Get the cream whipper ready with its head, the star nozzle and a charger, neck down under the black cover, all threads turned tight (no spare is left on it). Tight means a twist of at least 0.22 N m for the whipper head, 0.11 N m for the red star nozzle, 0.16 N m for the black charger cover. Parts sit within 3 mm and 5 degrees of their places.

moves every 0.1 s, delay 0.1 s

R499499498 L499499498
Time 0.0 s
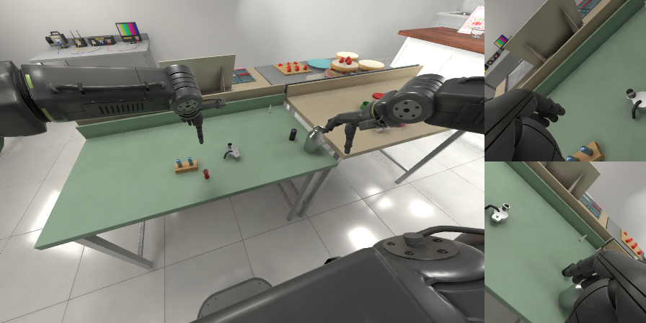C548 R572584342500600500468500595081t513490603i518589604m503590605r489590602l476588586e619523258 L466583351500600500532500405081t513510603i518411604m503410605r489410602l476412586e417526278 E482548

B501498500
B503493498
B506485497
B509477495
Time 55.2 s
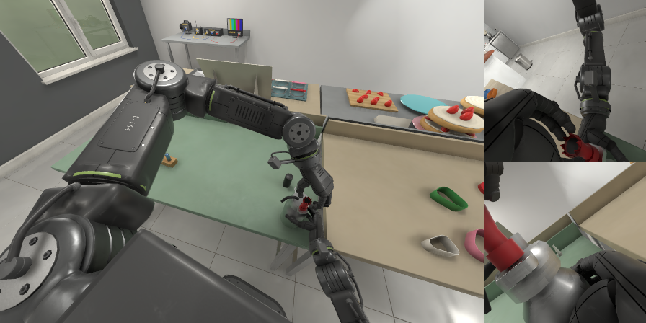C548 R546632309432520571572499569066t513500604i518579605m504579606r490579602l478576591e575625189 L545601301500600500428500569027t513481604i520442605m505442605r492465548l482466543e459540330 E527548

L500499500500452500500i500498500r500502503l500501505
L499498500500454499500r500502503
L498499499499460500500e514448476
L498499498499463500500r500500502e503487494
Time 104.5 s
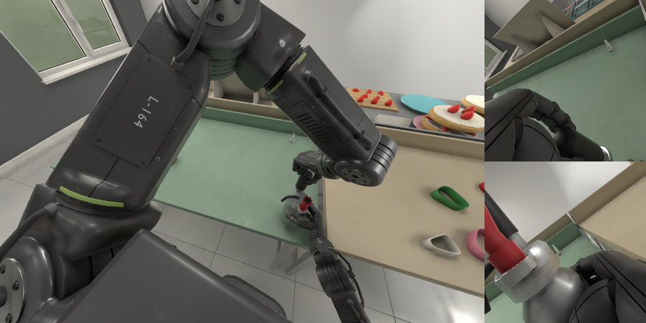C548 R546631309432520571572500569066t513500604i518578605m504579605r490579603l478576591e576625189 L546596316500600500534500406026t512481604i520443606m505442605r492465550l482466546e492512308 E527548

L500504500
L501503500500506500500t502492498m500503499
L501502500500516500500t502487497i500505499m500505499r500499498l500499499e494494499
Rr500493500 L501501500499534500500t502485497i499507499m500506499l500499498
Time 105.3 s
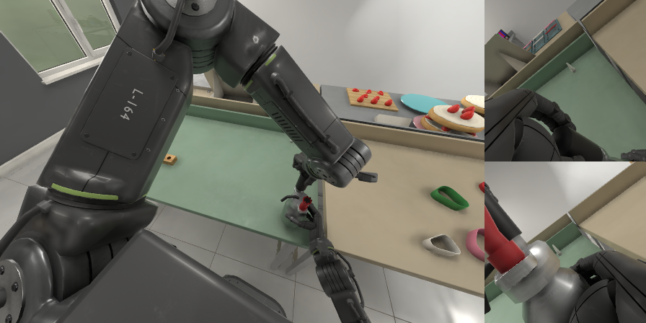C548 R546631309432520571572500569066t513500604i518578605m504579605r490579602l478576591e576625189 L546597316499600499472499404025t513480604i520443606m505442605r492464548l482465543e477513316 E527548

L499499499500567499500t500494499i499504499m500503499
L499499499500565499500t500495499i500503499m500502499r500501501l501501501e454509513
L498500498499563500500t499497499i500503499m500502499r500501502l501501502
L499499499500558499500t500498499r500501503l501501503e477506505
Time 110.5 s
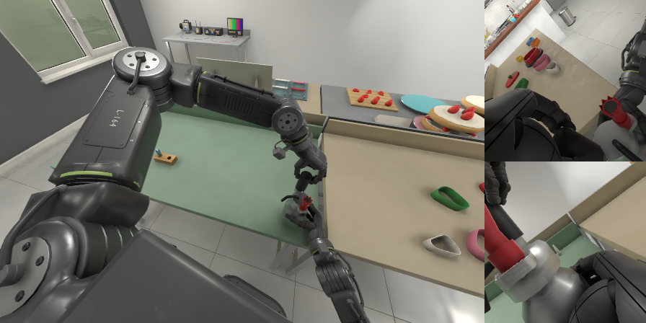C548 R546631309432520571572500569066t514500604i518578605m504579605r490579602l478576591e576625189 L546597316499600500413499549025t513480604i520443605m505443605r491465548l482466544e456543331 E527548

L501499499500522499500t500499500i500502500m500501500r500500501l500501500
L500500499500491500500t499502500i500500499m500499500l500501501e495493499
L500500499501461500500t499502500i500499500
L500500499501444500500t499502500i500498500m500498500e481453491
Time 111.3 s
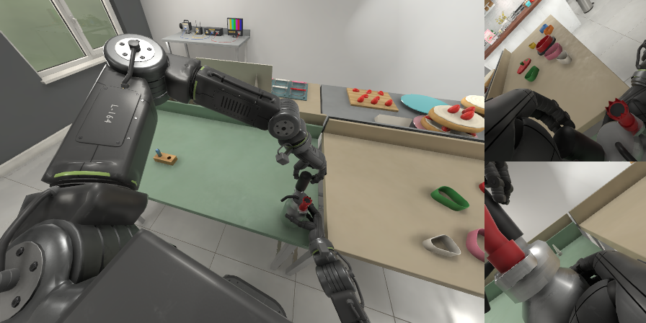C548 R546631309432520571572499569066t514500604i518578605m504579605r490579602l478576591e576625189 L546597316499600500400499503034t513485605i521439605m505438605r491465549l481466544e455525326 E527548

L500499500500434499500m501498500l500500503
L502498501501428498500i499499500r500501504e539497496
Rl501498501 L503498500502425499500l500500502e557482485
L502499499502425500500r500500502e570466469
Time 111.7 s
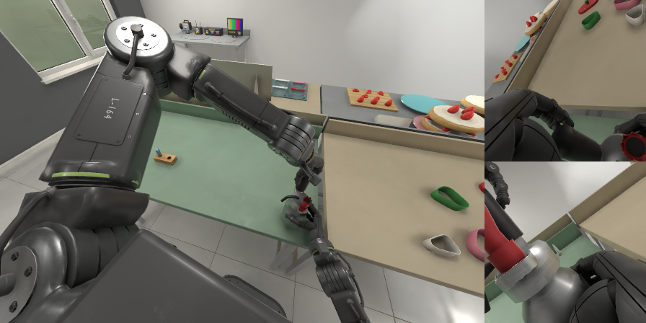C548 R546631309432520571572499569066t514500604i518578605m504579605r490579602l478576591e576625189 L546597316499600498427498432037t512486605i520437605m505436605r492466553l481466547e466524325 E527548

L501499499502427501500r500500502l501501503e574455452
L500498500502435500500e565460449
L500498500502447500500l500500501e548477460
L499498500501467500500l500500501
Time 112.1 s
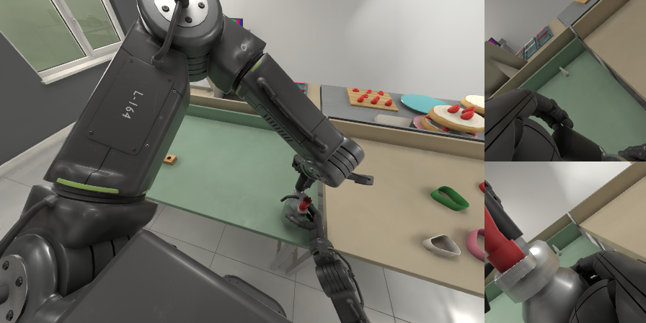C548 R546631309432520571572499569066t514500604i519578605m504579605r490579602l479576591e575625189 L546597316501600500500500400037t513486605i520436605m506436605r492466556l482467550e487511310 E527548

hold
hold
hold
L499500499
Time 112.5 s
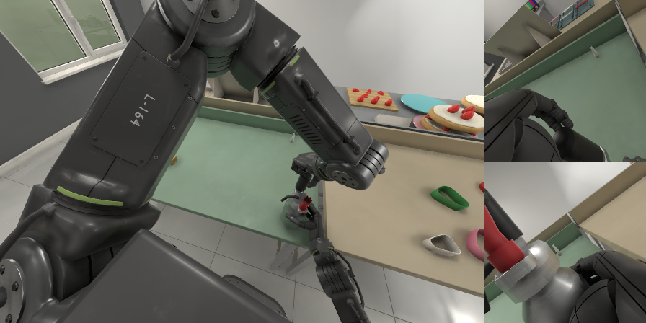C548 R546631309432520571572499569066t514500604i519578605m504579605r490579602l479576591e576625189 L546597316501600500521500402037t513486605i520436605m506436605r492466556l482467550e490511308 E527548

Lt500496500i500503500m500503501
Lt500495500i500505500m500504501
L499499500500502500500t500495500m500505500
L499499500500508500500t500499500i500501500m500501500
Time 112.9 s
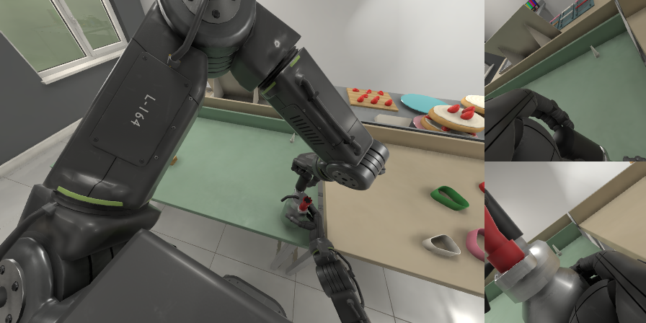C548 R546631309432520571572499569066t514500604i519578605m504579605r490579602l479576591e575625189 L546597316500600500521500402030t513482605i520440605m506439606r492466556l482467550e490511308 E527548

L499500500500519500500t501487497i500506499m500506498r500500499l500500499
L499501499500539500500t502473491i499513496m499513495r500500497l501500498
L499501499499558500500t504465484i498518494m499518492e452513532
L499500500499569500500t503469487i498515495m499515494l501500498e437521540
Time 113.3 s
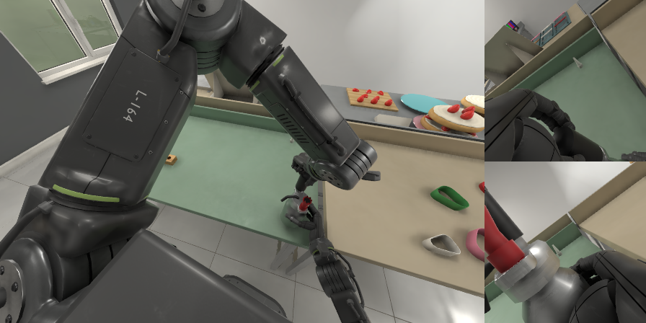C548 R546631309432520571572500569066t514500604i519578605m504579605r490579602l479576591e575625189 L546597316500600500482500402024t513478604i520443605m505441605r492466553l482467549e482511313 E527548

L498500501500574500500t502471488r500500498l500500498
L498500501500575499500t501474490i499513496m500514495r500500498e441516522
L498501499500573499500t500479493i499510498m501510497r500500498l500500498
L499500499500565499500t499485496i499507499m501507498r500500498
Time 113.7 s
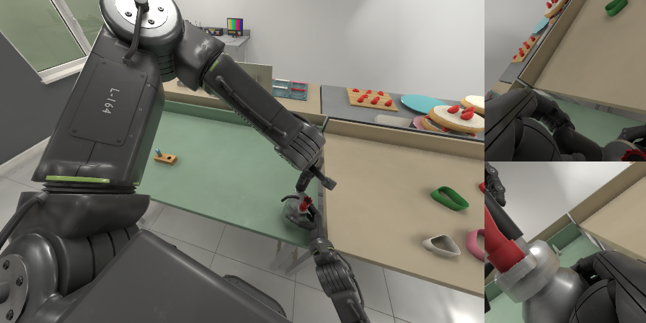C548 R546631309432520571572500569066t514500604i519578605m504579605r490579602l479576591e576625189 L546597316498600499413498451024t514478604i520443605m505441605r492467551l482467547e462517322 E527548

L501500501500556498500t498490497i499505499m500505499r500500498l501499498e477517510
L502500501500550498500t498495499i500503499m500504499r500500498e478545521
L501500500499552499500t499496499m500503499r500499498l500499498e478580530
L500500501499558500500t499493499i500502500r500499499
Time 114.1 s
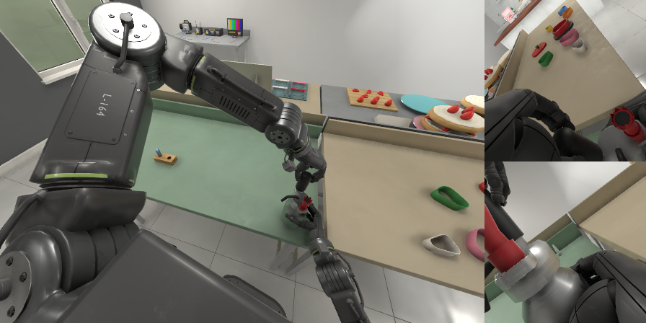C548 R546631309432520571572500569066t514500604i518578605m504579605r490579602l479576591e576625189 L547597316499600501401499514026t513481604i520443605m505442605r492466549l482466545e455529328 E527548

L499500501498561500500t500487497i500504500m500505499r500499500
L500500500498559499500t500481495i499506499m500507498
L501500498498539499500t499492498i499504499m500504499
L501500498499510499500t499502500i500500499m500500499
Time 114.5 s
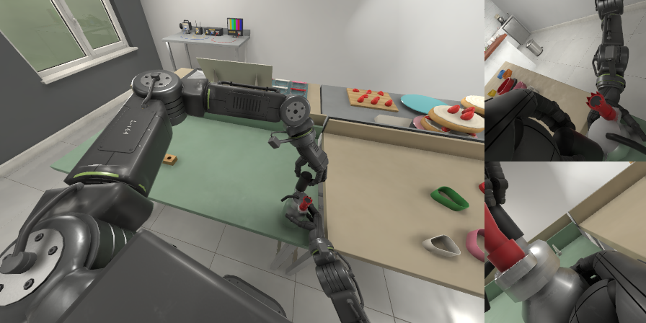C548 R546631309432520571572500569066t514500604i518578605m504579605r490579602l479576591e575625189 L546597316500600500430499571025t513480604i520442605m505441605r492466549l482466544e459548331 E527548

L500500499500477500500t499503500i500499500m500499500
L499500499500452500500t500503500i500498500m500498500e476471496
L499500499500440500500t500502500i500497500m500497500
L500499499499438499500t500503500i500497500m500497500
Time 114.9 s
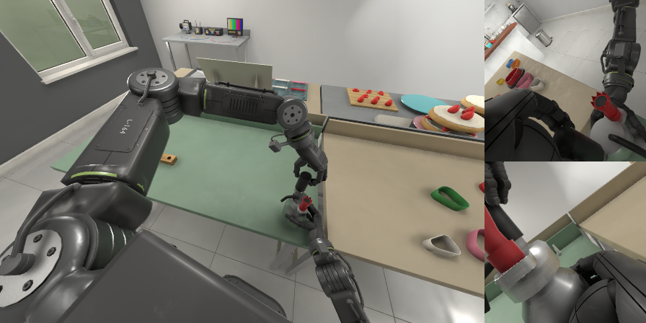C548 R546631308432520571572499569066t514500604i519578605m504579605r490579602l479576591e576625189 L546597316499600501407498536031t513483604i520440605m505439605r492466549l482466544e453540330 E527548

L500499498499440499500e500462491
L500499498499439499500i500498500m500498500r500500502l500501502
L501499499500436499500i500498500l501502503
L502498500501431499500r500501505l500501504
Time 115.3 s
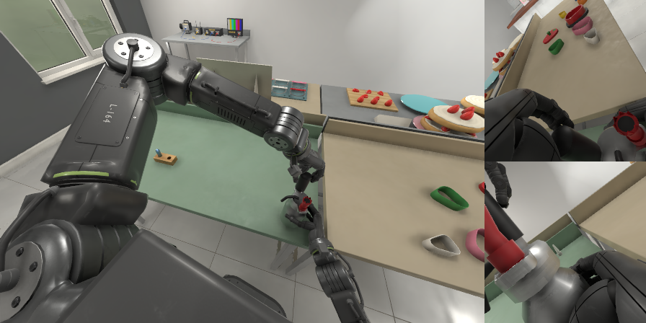C548 R546631309432520571572499569066t514500604i519578605m504579605r490579602l479576591e576625189 L546598316498600499406498465036t513486604i520437605m505437605r492466550l482467545e455530328 E527548

L502498500501428499500e552483489
L502498500501426499500i500499500r500500504l500500502e567461472
L501499500502425500500t500499500i500501500l500500502e576444453
L500499501502431501500t500495500i500505500m500504500e573446443
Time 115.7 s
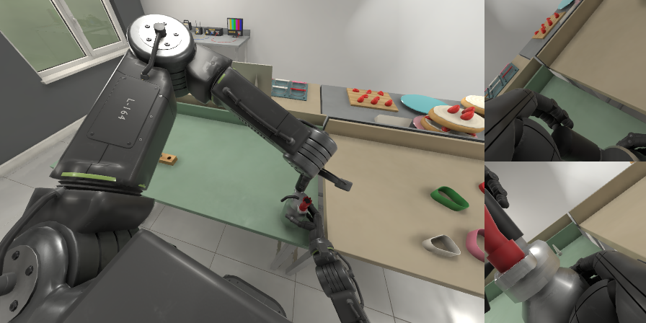C548 R546631309432520571572499569066t514500604i519578605m504579605r490579602l479576591e576625189 L546598316501600498465498406037t513486604i520436605m505436605r492466555l482467549e475520321 E527548

L499498500502441501500e560462447
Lt500495500i500504500m500504500
L499498500501491501500t500499500i500501500m500500501
L499499500500523501500t501484496i499507498m500507498r500500499
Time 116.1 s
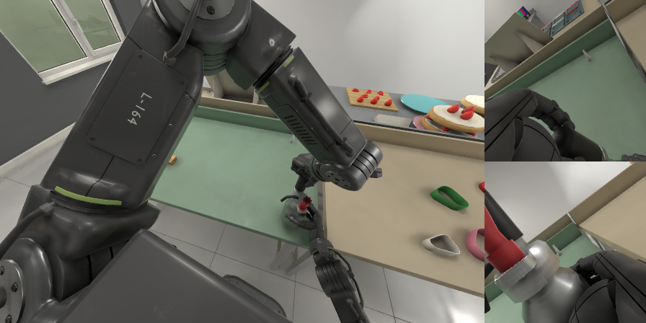C548 R545631309432520571572499569066t514500604i519578605m504579605r490579602l479576591e575625189 L546597316500600500514500401029t513481604i520441605m505439605r492466555l482467550e489510308 E527548

L499500500499549500500t503469487i498516495m499515494r500500497l501500498e461506525
L498500499499566500500e440522542
L498500500500573500500t502469487i498516495m499515494
L498499501500575499500i498516495r500500498l500500498
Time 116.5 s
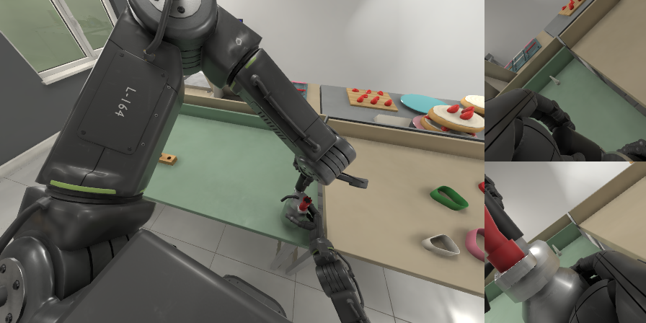C548 R546631309432520571572499569066t514500604i519578605m504579605r490579602l479576591e575625189 L546598316499600499450499413023t514478604i520442605m504441604r492466553l483467548e473515319 E527548

L498500501500575499500t501471489r500500498e446513516
L498500500500569499500t500477492i498512497m501511496r500500498l500500498
L500499501500559498500t499484495i498508498m501508498r500500498l500499498e475508506
L501499501500551498500t498489497i499506499m501505499r499500498e477533517
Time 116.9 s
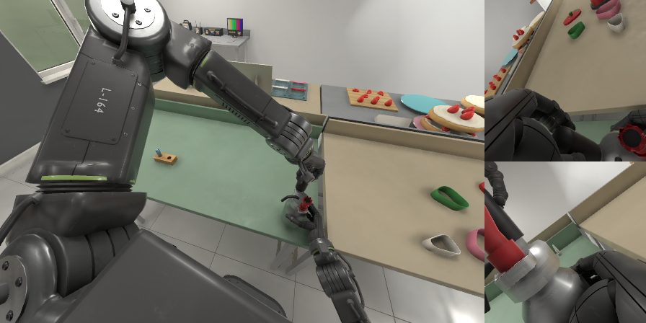C548 R546631309432520571572499569066t514500604i519578605m504579605r490579602l479576591e576625189 L546598316498600500402498478024t514478604i520442605m505441605r492466550l482467545e459517322 E527548

L502499501500551498500t497493498i499504499m501503499r499500498l500499498e478565527
L500500501500557499500t497495499i500503500m501502500r500499498e485586528
L499500501499561499500i500502500r500499499
L499500501498560499500t499490498i500504499m500503499r500498500
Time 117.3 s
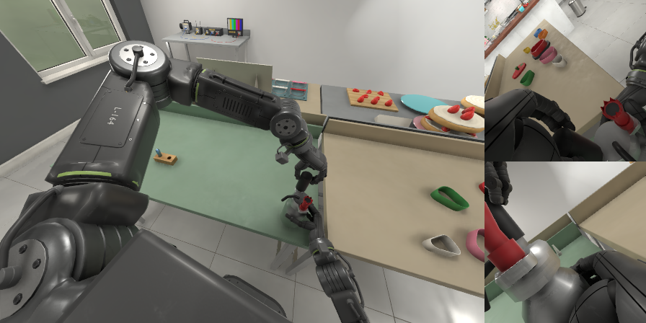C548 R546631309432520571572500569066t514500604i518578605m504579605r490579602l479576591e576625189 L547597316499600501409498541027t513481604i520442605m505441605r492465548l482466544e454541330 E527548

L500500499498549499500t499492498i499503499r500499500
L501500499498522499500t500498500i499501500m500501500r500501500
L501499499499498500500t500501500i500499500m500499500r500501500
L500499499500490500500t500502500i500498500m500498500
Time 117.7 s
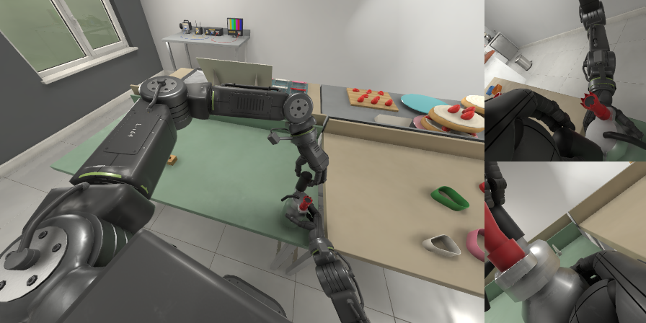C548 R546631309432520571572500569066t514500604i518578605m504579605r490579602l479576591e575625189 L546597316500600500429500570028t513482605i520442605m505441605r492466548l482466544e458549331 E527548

Rt497549487m501485499r500492500l499498501 L499499499500493500500t499502500i500498500m500497500
L500500499t499502500i500497500m500497500
Lt499503500i500497500m500497500
hold
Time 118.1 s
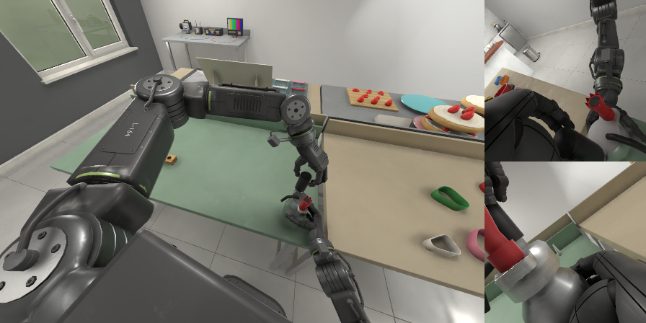C548 R546631309432520571572500569066t514500604i519578605m505579605r490579602l478576591e576625189 L546597316500600500425500566034t512484605i520439605m505438605r492466548l482466544e457548331 E527548

Li500498500r500500502l500500501
L500500499500499500500i500498500l500501504
L499500500500483500500t501500500r500501505l500501504e491489499
L499500501501460500500t500499500l500501502
L498499501501444500500r500500504l500500501
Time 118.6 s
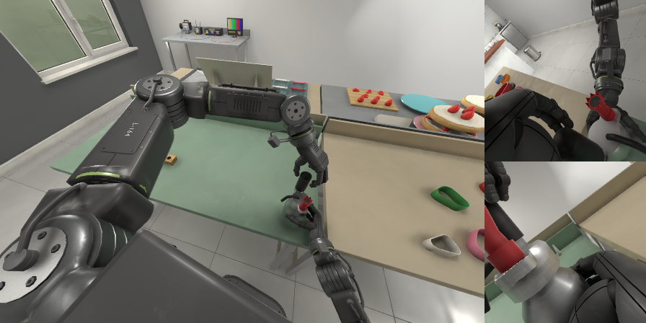C548 R546631308432520571572500569066t514500604i519578605m505579605r490579602l478576591e575625189 L546598316499600500418500558037t513486604i520436605m505436605r492466552l482467547e454545331 E527548

L498498500500439499500r500500502l500500501
L499498498499440499500
L500499498499438499500r500500501l500500501
L501499499500434499500l501500502
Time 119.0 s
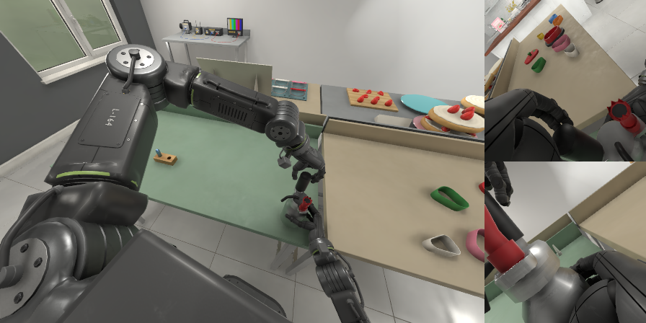C548 R546631309432520571572500569066t514500604i519578605m505579605r490579602l478576591e576625189 L546598316499600500400499491037t512485604i520436605m505436605r492466555l482467548e453531328 E527548

L502499500501429499500
Ri498469497l501498501 L502498500501426499500e556480487
L502499500501425499500e570458470
L501499500502426500500t500498500i500502500m500502500e577443451
